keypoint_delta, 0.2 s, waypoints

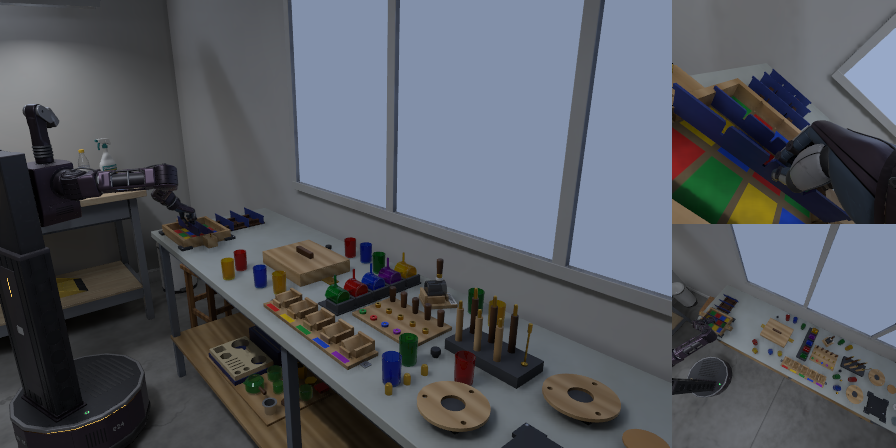R -676 664 2080, 4 100 8, 82 -8 57, 0, tips 12 34 104, 20 43 106, 6 44 105, -9 34 50, -16 30 48. Base. Camera 732, -1 31 95, 100 2 0

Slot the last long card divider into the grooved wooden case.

R500511500500501500500501500t507537476i493479489m498483489r500500500l501500501 B500500500
